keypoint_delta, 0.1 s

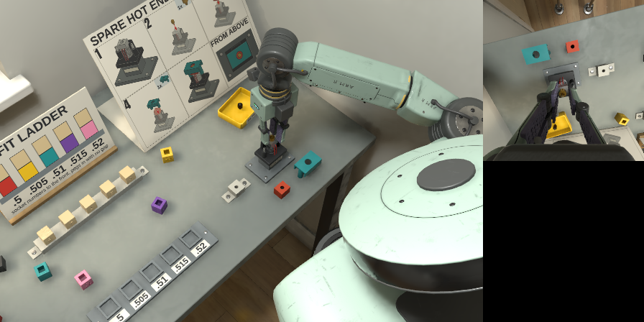R 66 1007 763, 0 100 0, -84 -1 -54, 19. Base. Camera 1919, 0 82 57, 100 0 0

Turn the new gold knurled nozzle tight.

R500500500486499513517500485 B500500500
